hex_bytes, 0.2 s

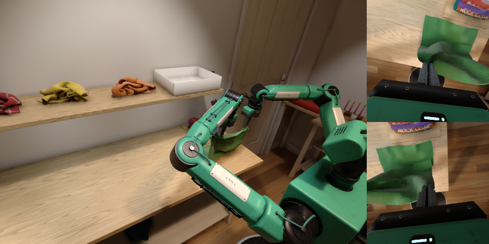R 398 526 914, -7 99 12, 83 -1 56, 3. L 231 525 799, -7 99 11, 83 0 56, 4. Base. Camera 757, 3 51 86, 100 -7 0

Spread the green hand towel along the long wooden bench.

815805767800800800FFF817800767800800800FFF800800800
